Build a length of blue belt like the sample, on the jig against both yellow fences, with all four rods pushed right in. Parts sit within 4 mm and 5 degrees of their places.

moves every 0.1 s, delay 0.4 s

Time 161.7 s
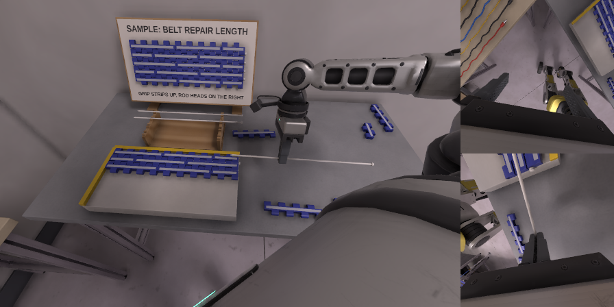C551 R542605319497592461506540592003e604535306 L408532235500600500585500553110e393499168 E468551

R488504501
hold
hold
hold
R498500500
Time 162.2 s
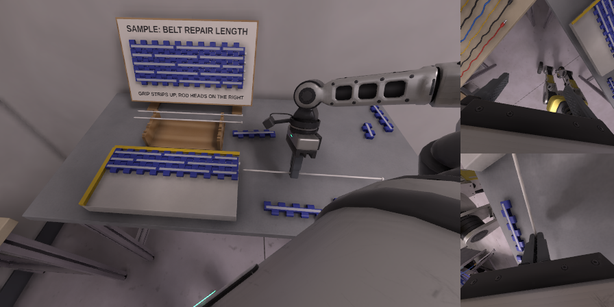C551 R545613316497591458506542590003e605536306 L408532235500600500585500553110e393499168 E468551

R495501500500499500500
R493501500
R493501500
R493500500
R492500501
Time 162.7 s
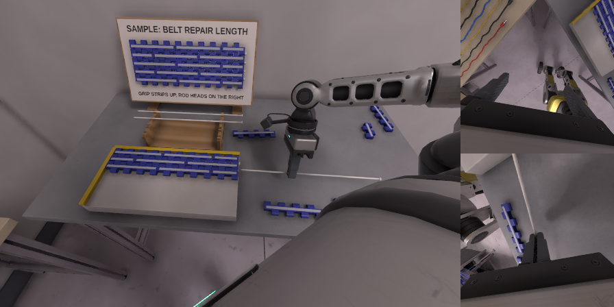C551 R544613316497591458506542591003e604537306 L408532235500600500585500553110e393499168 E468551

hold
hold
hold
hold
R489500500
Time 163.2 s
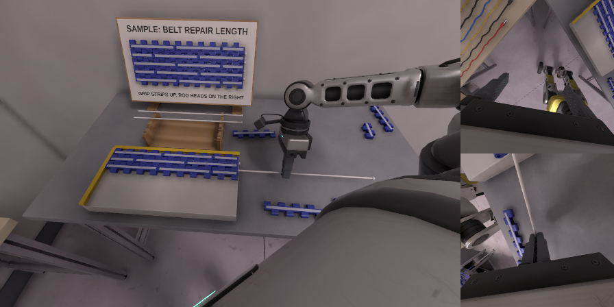C551 R540613316498591458506542591003e602538308 L408532235500600500585500553110e393499168 E468551

R477500501e486506513
R469500503
R464500504500500500500
R462500502
R463499503
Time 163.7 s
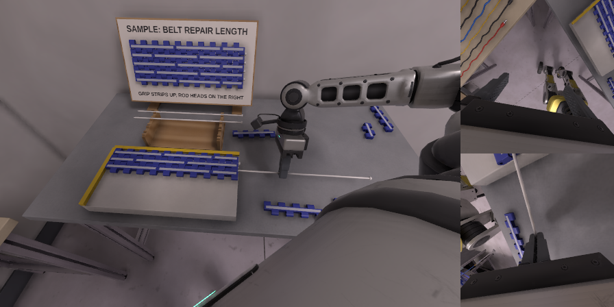C551 R535613316498591458506542591003e599540311 L408532235500600500585500553110e393499168 E468551

R469499502
R477500502
R487500501
R494500500500500500519
hold
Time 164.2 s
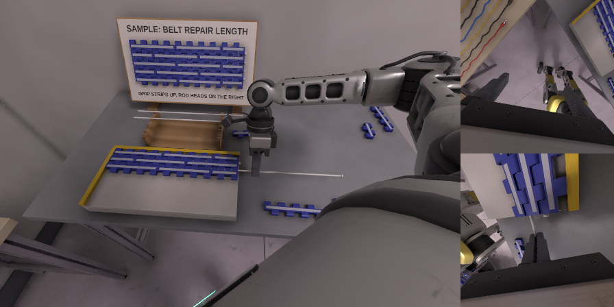C551 R516613317498591458506542590003e585547320 L408532235500600500585500553110e393499168 E468551

hold
hold
R503500500
R515500499
R530500498
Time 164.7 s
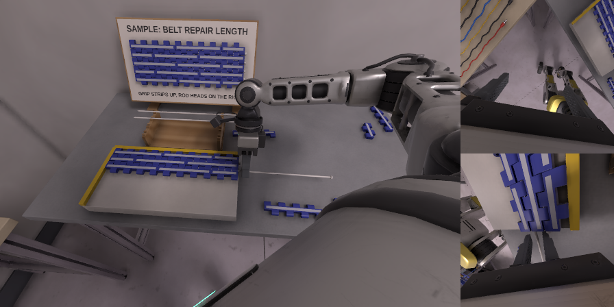C551 R513613318498591458506542591022e581548321 L408532235500600500585500553110e393499168 E468551

R543501497
R552501496
R555501496
R555501496
R556501496
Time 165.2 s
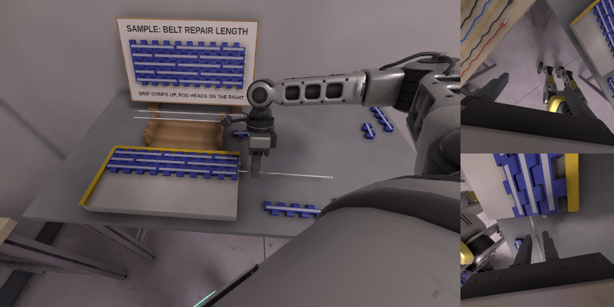C551 R524613317498591458506542591022e591544316 L408532235500600500585500553110e393499168 E468551

R556501496
R554500496
R550500496
R540501497
R528501498
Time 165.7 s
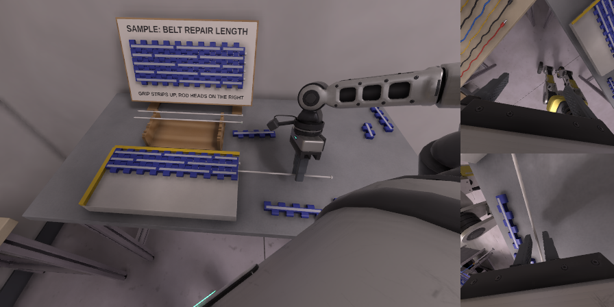C551 R555614315498591458506542591022e609532301 L408532235500600500585500553110e393499168 E468551

R514500499
R504500500
hold
hold
R500499500500501500485
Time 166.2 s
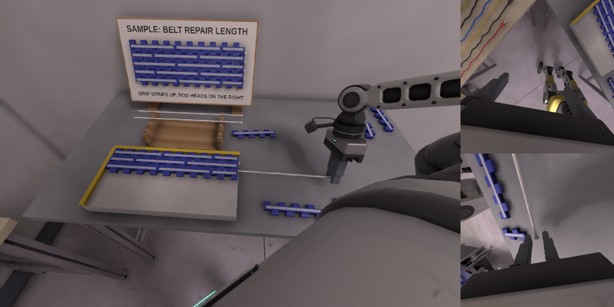C551 R574614314498591458506542591022e614524292 L408532235500600500585500553110e393499168 E468551

R498499500500501501500
R489498501
R478498502
R468497503
R462497503
R460498504
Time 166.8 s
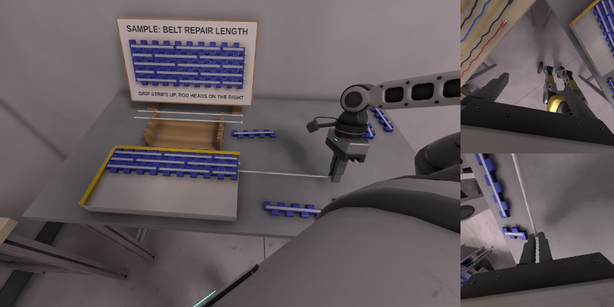C551 R572614314497591458506542590008e614524292 L408532235500600500585500553110e393499168 E468551

R459500503
R459500503504500500500
R461500503509500499500
R461500504512500500500e484510517
R461501504514500500500
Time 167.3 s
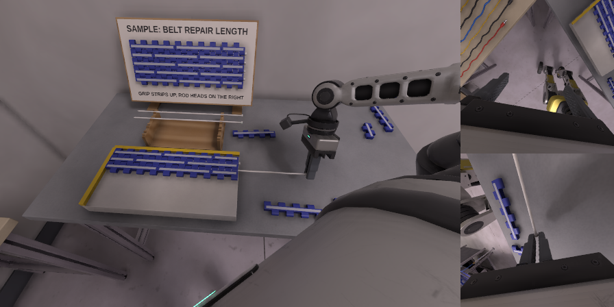C551 R552613315497591458506542590008e608533302 L408532235500600500585500553110e393499168 E468551

R461500504514500499500
R461501503514500499500
R461501504514500500500
R462500504513500500500
R468500503510500499500
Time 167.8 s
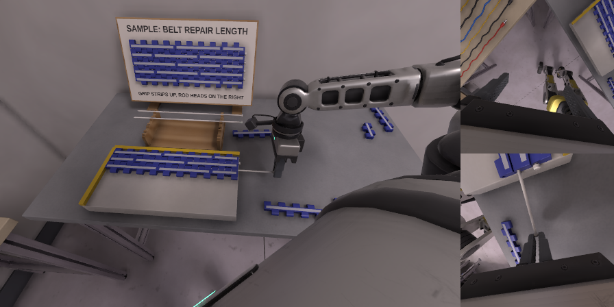C551 R530613317499598479507521597008e598540312 L408532235500600500585500553110e393499168 E468551

R475500502506500499500
R485500501503500500500
R493500501501500500506
hold
R498500500500500501500
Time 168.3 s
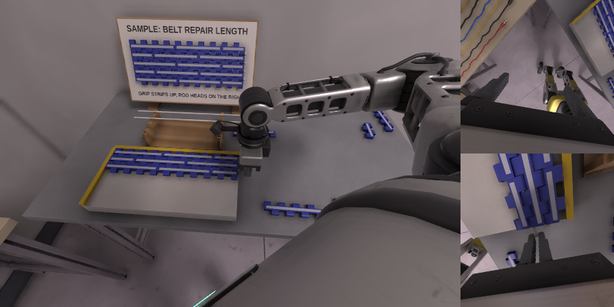C551 R512613319500600499507501600008e583547321 L408532235500600500585500553110e393499168 E468551

hold
hold
hold
hold
R500496500
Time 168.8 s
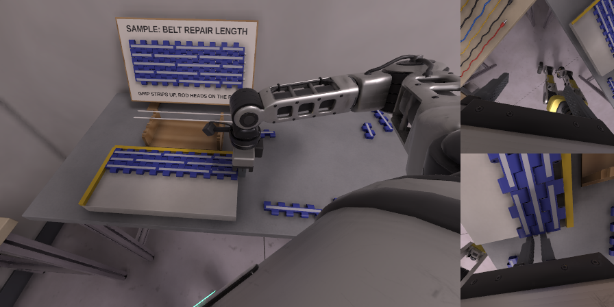C551 R510613319501600500507500600014e581548321 L408532235500600500585500553110e393499168 E468551

R504491500
R509482503500500502500
R516478506500500503500
R529482513500501504500
R541489518500501505503
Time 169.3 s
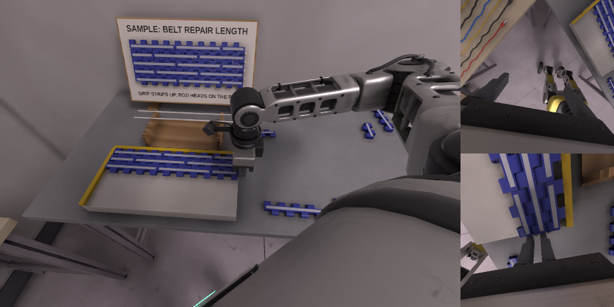C551 R511611319500600500507500600014e583547321 L408532235500600500585500553110e393499168 E468551

R547495518500500505500
R549497516500500505500
R550499511500501506500
R551500504501501506506
R550500494501500506500
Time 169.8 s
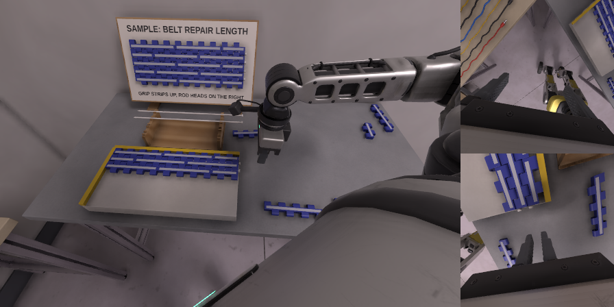C551 R531603327491600500507500600017e601536309 L408532235500600500585500553110e393499168 E468551

R548500484501500506500e522472447
R543500475501501506500
R538500468500501506503
R535503462500500506500
R532507460500500506500e501481450
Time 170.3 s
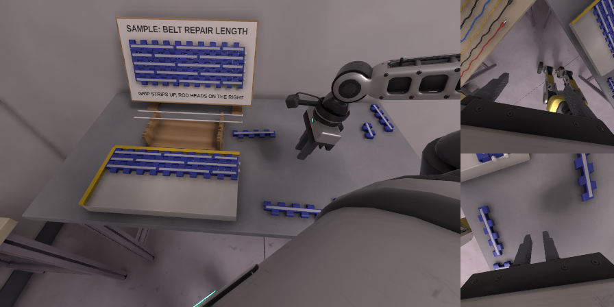C551 R556603326481598502508500600023e617520283 L408532235500600500585500553110e393499168 E468551

R527514461500501505500e500489457
R522519466500501504500
R514521478500500503500
R507520490500500503500
R503512497
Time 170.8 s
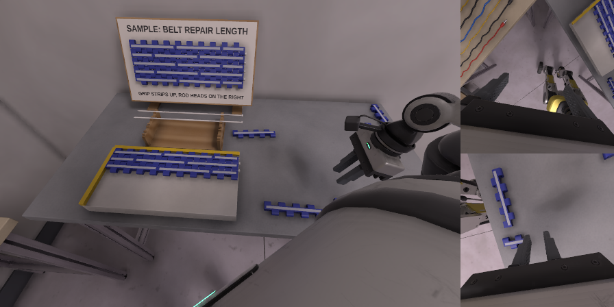C551 R574606306470595503510500599026e620509256 L408532235500600500585500553110e393499168 E468551

R501504499
R500500499
hold
R500501500
R500506499
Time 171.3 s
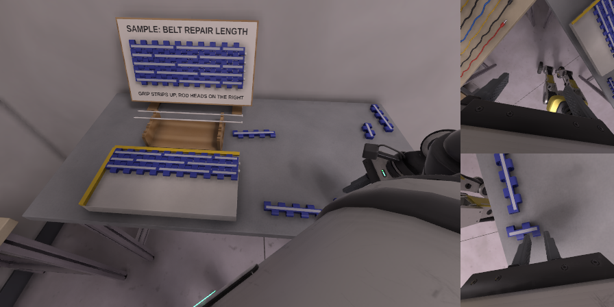C551 R578614300466594504511500599026e620511253 L408532235500600500585500553110e393499168 E468551

R501511498500499500500
R501512499
R500511500
R500507501
R500504500
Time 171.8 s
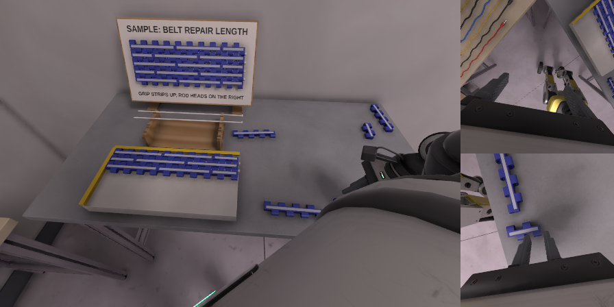C551 R578617299466594503510500599026e621512255 L408532235500600500585500553110e393499168 E468551

R500502500
hold
hold
R500500500500500500474
hold
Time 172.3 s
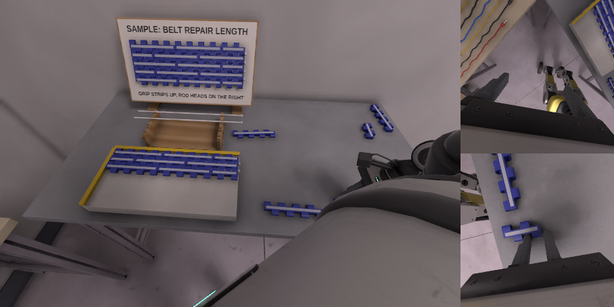C551 R578620299466594503510500600026e621513258 L408532235500600500585500553110e393499168 E468551

hold
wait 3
R500486501500502500500
R497472503500504500500
R487467513500507500500
R477469525500510500500e499495504
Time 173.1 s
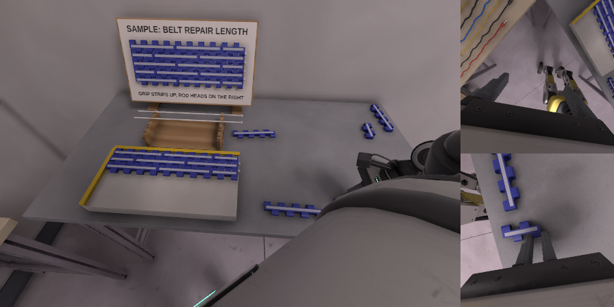C551 R578620299466594503510500600017e621513258 L408532235500600500585500553110e393499168 E468551

R470478533500512500500e501504520
R466487537500512500500e502510534
R463493538500511500500e501516542
R463496538500511500500e498521545
R462498537500512500500e495523546
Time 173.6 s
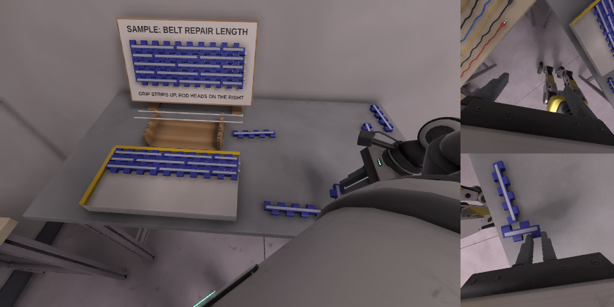C551 R571606307467594508522500597017e620509258 L408532235500600500585500553110e393499168 E468551

R461499537501512501500e490524547
R460500535501512500500e485526547
R458500533500513500500
R457500530500513500500
R455499528501513501500
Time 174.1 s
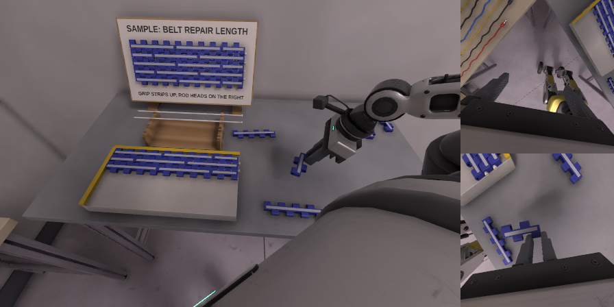C551 R551603327470594514542500591017e618521282 L408532235500600500585500553110e393499168 E468551

R454500524501514500500
R452500520500515500500
R450500515500515500500e458517537
R449500509500514500500
R449499503501514500500
